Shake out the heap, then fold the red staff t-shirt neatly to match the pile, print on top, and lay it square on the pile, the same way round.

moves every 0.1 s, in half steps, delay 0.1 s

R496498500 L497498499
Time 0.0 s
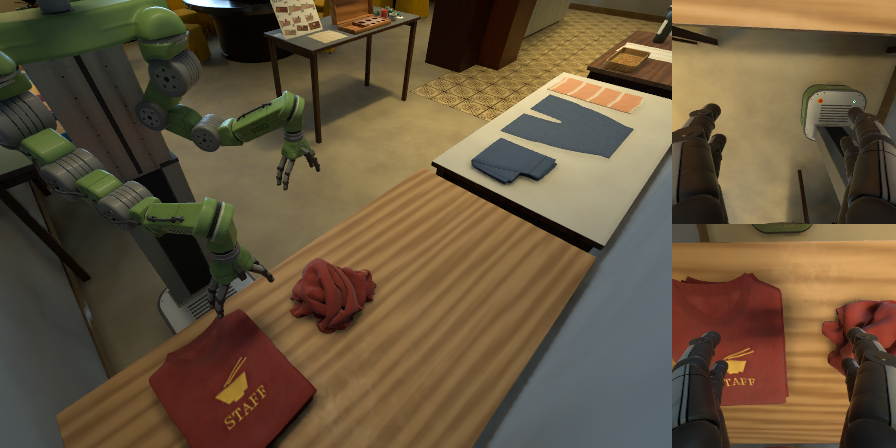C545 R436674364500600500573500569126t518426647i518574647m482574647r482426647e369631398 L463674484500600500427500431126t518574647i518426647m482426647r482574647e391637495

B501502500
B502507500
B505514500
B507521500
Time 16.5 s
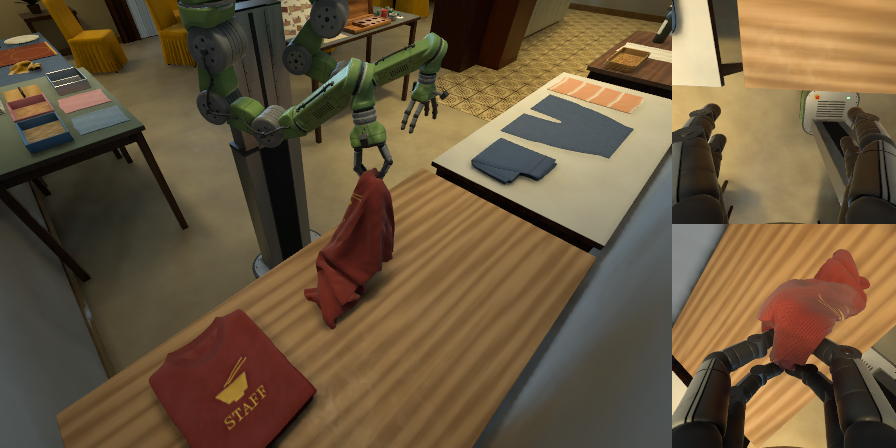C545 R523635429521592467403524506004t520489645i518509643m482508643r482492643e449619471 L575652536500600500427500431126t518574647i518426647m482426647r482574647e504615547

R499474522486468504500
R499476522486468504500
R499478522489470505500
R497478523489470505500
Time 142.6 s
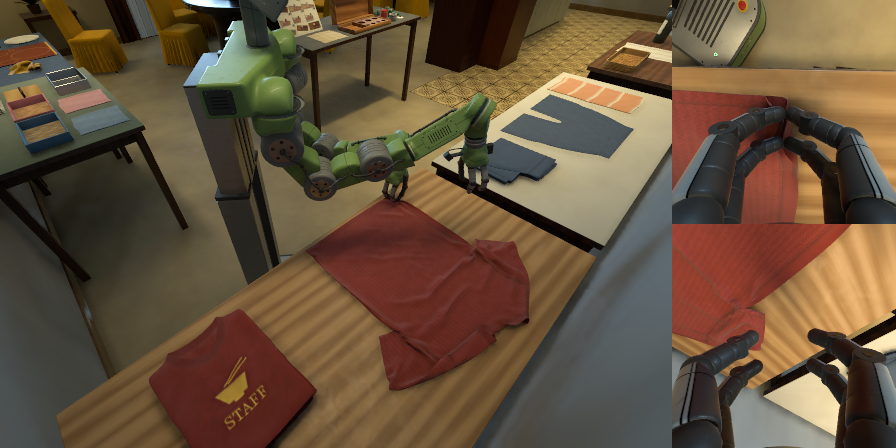C545 R607666461521598501493500600050t518467647i518533646m482533647r482467647e524637451 L554718503500600500574500567000t518508644i518493643m482492644r482508644e484676529

L491500489500506500500 B504492516
L491500489500506500500 B504493515
L491498489500506500500 B504493514
L492498491500506500500 B504494513
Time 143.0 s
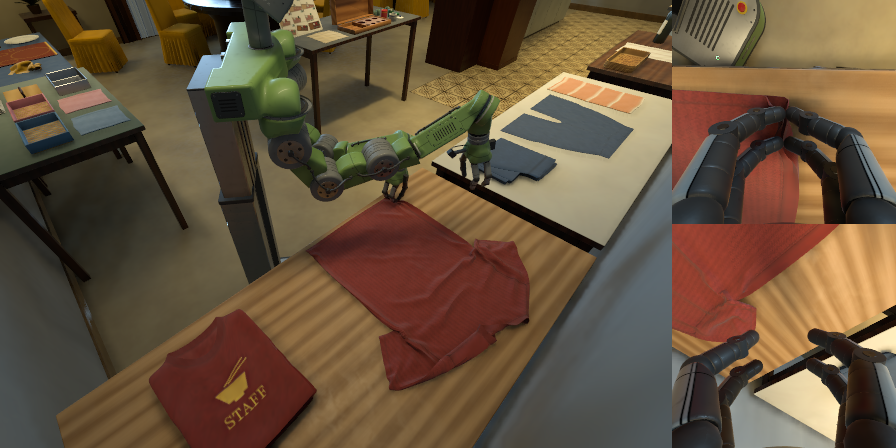C545 R610666466520598502489500599050t518467647i518533646m482533647r482467647e528637452 L554718503500600501574500567000t518508644i518493643m482492644r482508644e484676527

L493500493 B504494513
L493500493500504500500 B503495512
L493498493499504498500 B503495510
L491498494499504498500 B503495509
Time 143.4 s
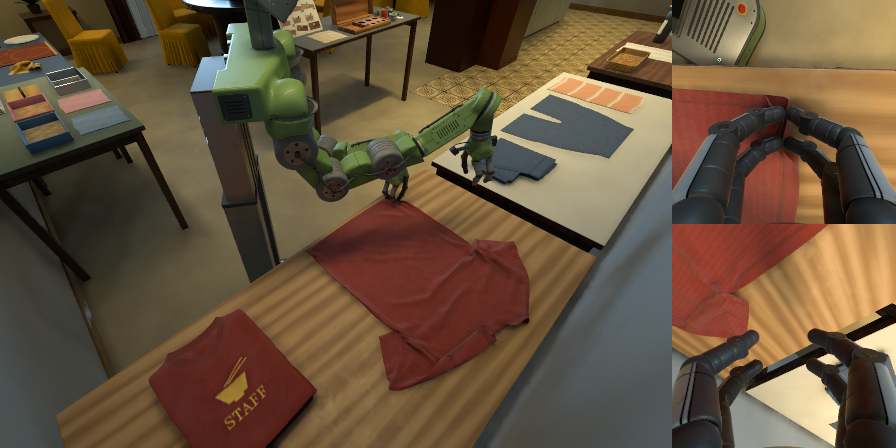C545 R613666471520598503485500599050t518467647i518533646m482533647r482467647e531637453 L554718503500600501574500567000t518508644i518493643m482492644r482508644e484676526

L491498494500504500500 B503495509
L496500493500504500500 B502496509
L497500495 B502497507
L495498496498502501500 B502497506
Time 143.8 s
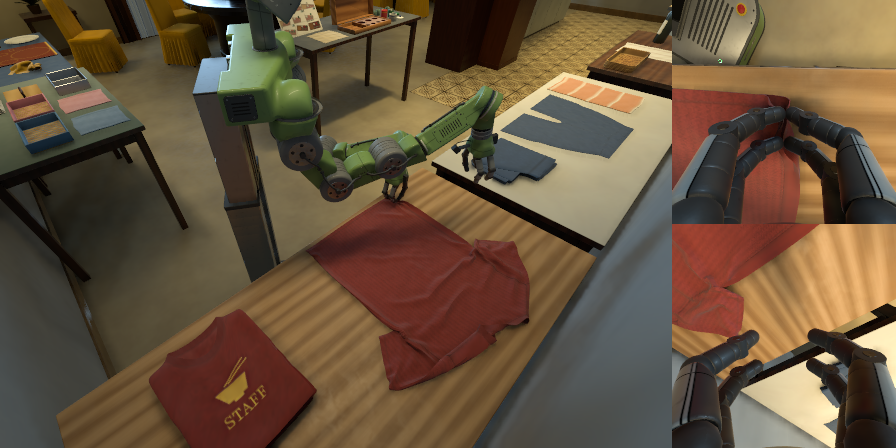C545 R615666473520598504482500598050t518467647i518533646m482533647r482467647e534637454 L554718503500600501574500567000t518508644i518493643m482492644r482508644e483677525

B501497505
L496498498500502500500 B501498505
B501499504
L497498499
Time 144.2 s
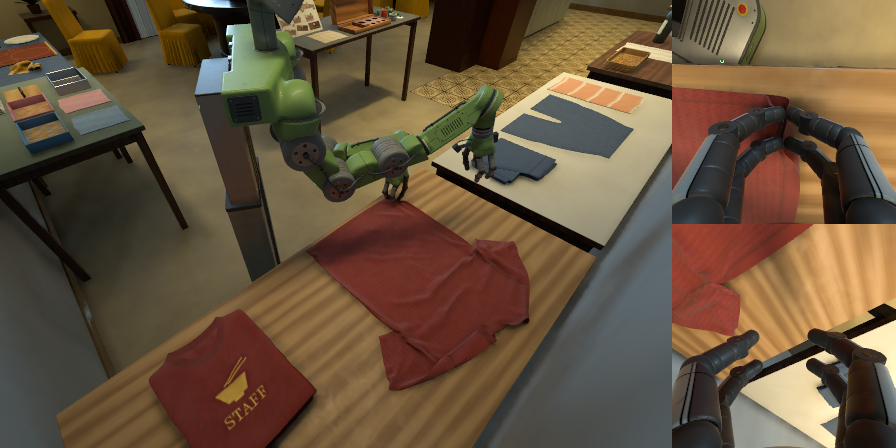C545 R616666475520598504480500598050t518467647i518533646m482533647r482467647e535637454 L554718503499600500574501567000t518508644i518493643m482492644r482508644e483676525

L497500499500502500500 B500499501
hold
hold
L498498501
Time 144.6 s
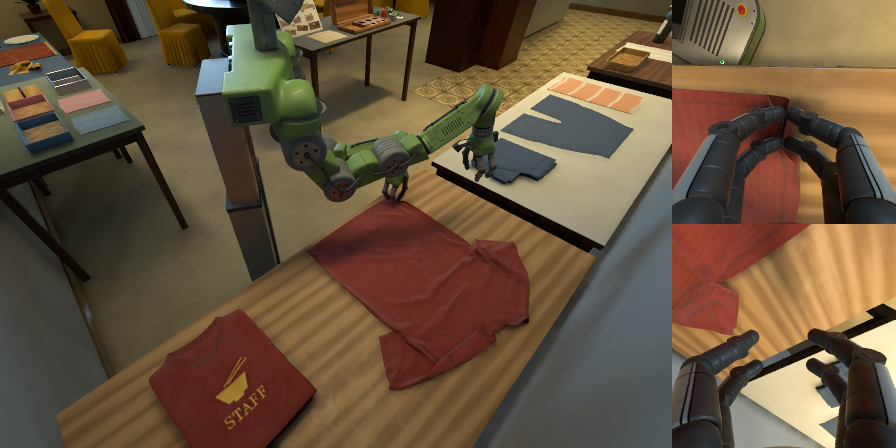C545 R616666476520598504480500598050t518467647i518533646m482533647r482467647e535637455 L554718503500600500574500567000t518508644i518493643m482492644r482508644e483676525

hold
hold
R512518478500506496500
R529540456499514491500
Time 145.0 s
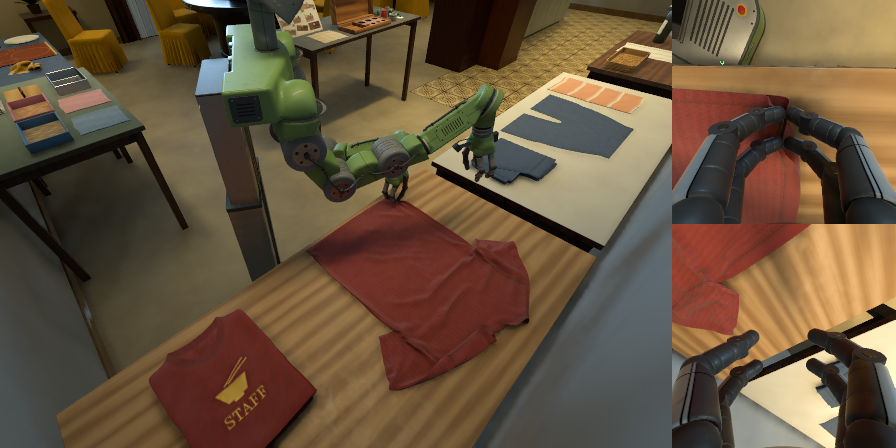C545 R616667475521598504480500598050t518467647i518533646m482533647r482467647e535637455 L554718503500600500574500567000t518508644i518493643m482492644r482508644e483676525

R536548448501518490500
R536548448500516488500t500501500i500499500m500498500r500502500e512546478
R536546448498516489500m500499500r500501500
R535546450498518489500m500499500
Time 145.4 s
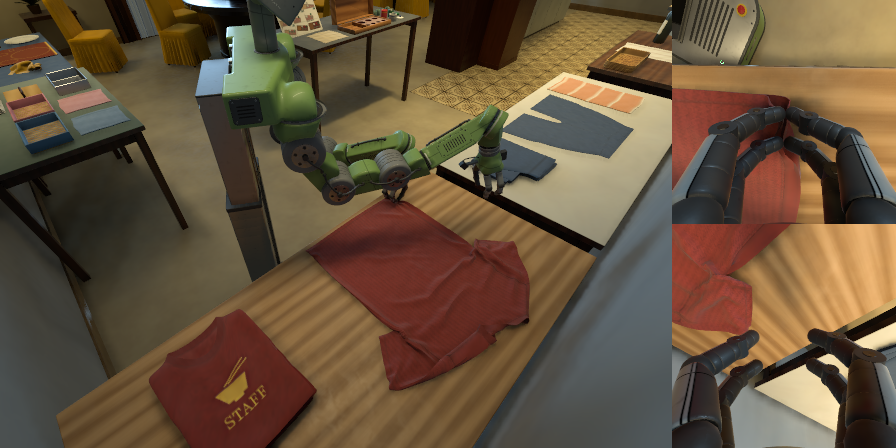C545 R625678464528596501492501600049t518467647i518532646m482532647r482468647e537645450 L554719503500600500575500567000t518508644i518493643m482492644r482508644e483677525

R535544450499516487500
R534548449500516488500
R536546448500518488500
R535546450500516488500t500501500i500499500m500498500r500501500
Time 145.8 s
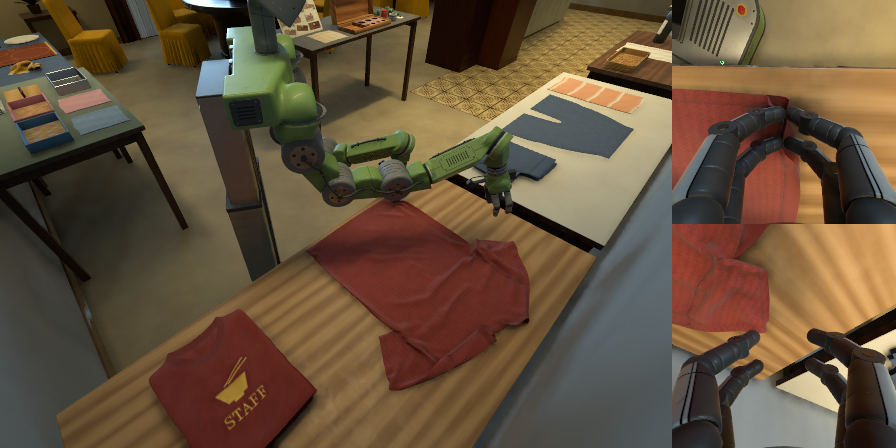C545 R634688453534594497505501600048t518468647i518532646m482532647r482468647e539652446 L554718503500600500574500567000t518508644i518493643m482492644r482508644e483677524

R535548450500516488500m500499500
R535548450498518489500m500498500
R535546450497518488500m500500499
R533542454499514487500
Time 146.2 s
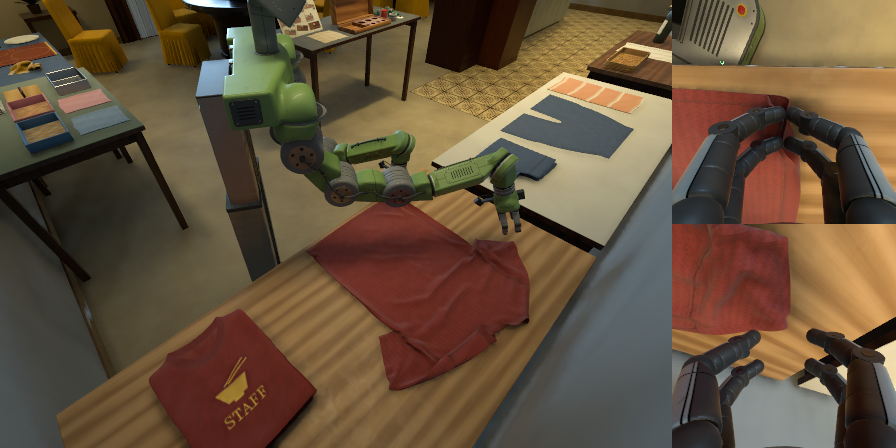C545 R643699442540591492518501598047t518469647i518531646m482531647r482469647e541655442 L554718503500600500574500567000t518508644i518493643m482492644r482508644e483677524

R517524471499508491500m500501500
R504506491
hold
hold
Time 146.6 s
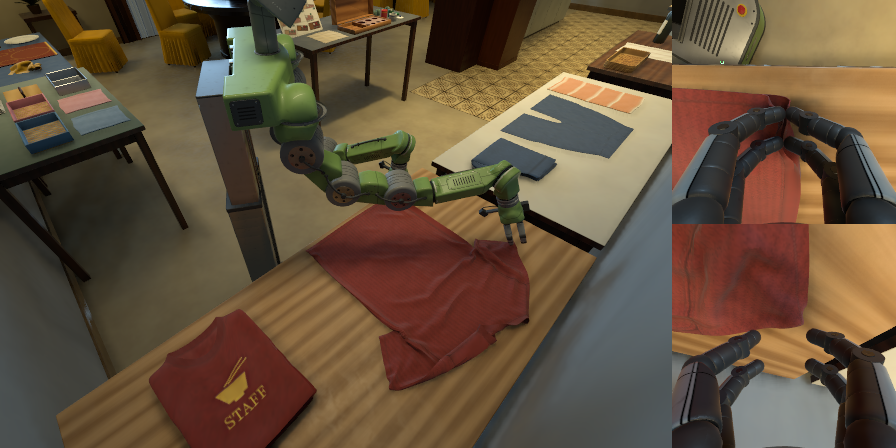C545 R647704436544589489523500597047t518469647i518531646m482531647r482469647e542657440 L554718503500600500574500567000t518508644i518493643m482492644r482508644e483677524

hold
hold
R498498504
hold
R498498504
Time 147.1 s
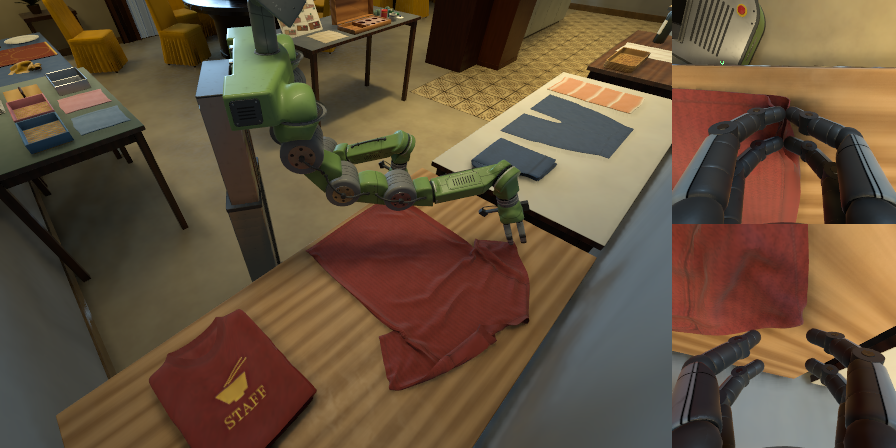C545 R647704436544589489523500597047t518469647i518531646m482532647r482469647e542657440 L554718503500600500574500567000t518508644i518493643m482492644r482508644e483677524

hold
hold
hold
R501508502
R504520502
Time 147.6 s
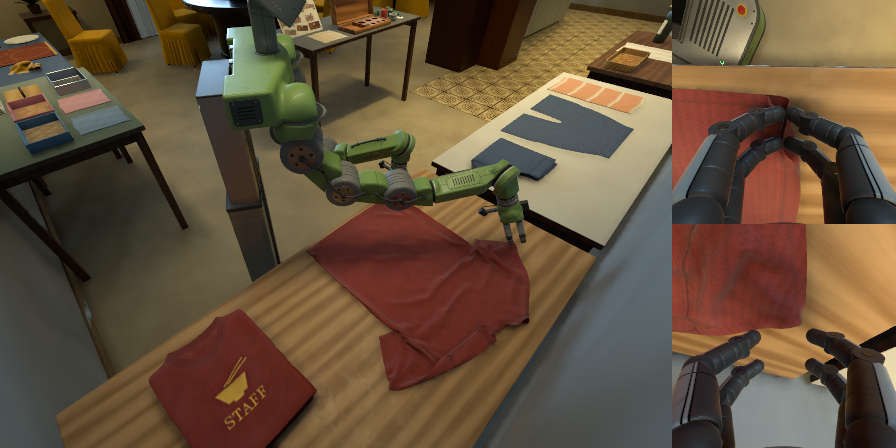C545 R647704437544589489523500597047t518469647i518531646m482532647r482469647e542657440 L554718503500600500574500567000t518508644i518493643m482492644r482508644e483677524

R505526504
R505526504500502500500
R505524504
R505522504
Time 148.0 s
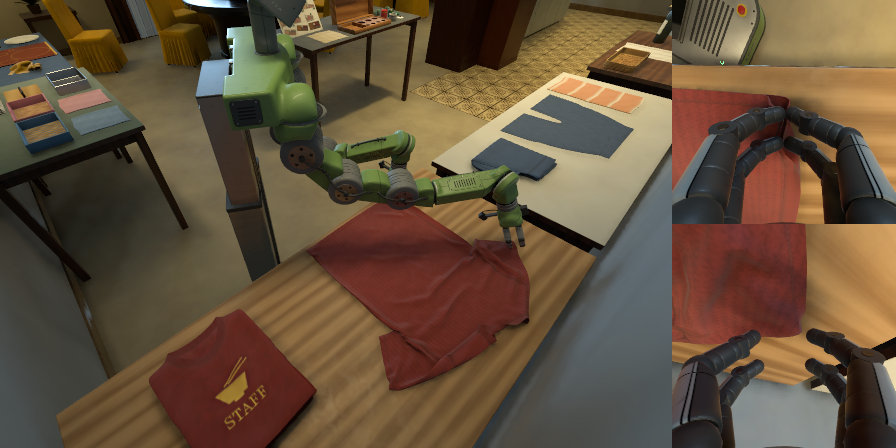C545 R649710437544589489524500597047t518469647i518531646m482532647r482469647e543656441 L554718503500600500574500567000t518508644i518493643m482492644r482508644e483677524

R504522502
R504524502
R505524504
R505522504
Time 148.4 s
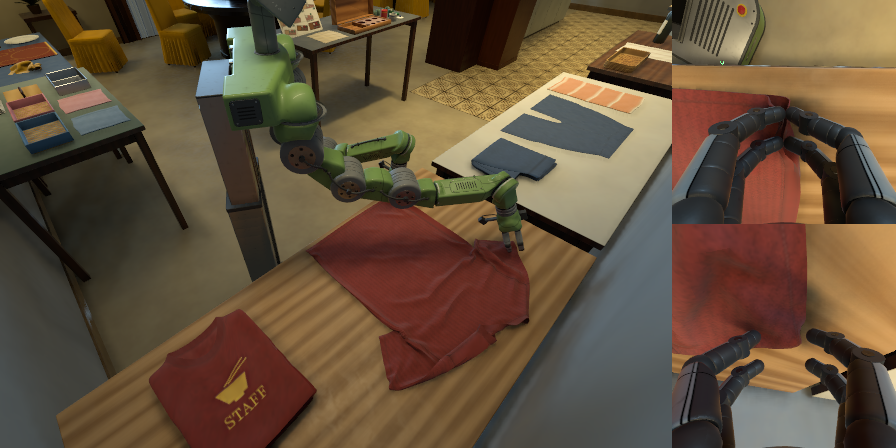C545 R650715438544589489524500597047t518469647i518531646m482532647r482469647e545655441 L554718503500600500574500567000t518508644i518493643m482492644r482508644e483677524

R502512503
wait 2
Rt500503500i500498500m500497500r500503500
Rt500504499i500495499m500495499r500505499
Rt500511497i500484496m500484496r500516496
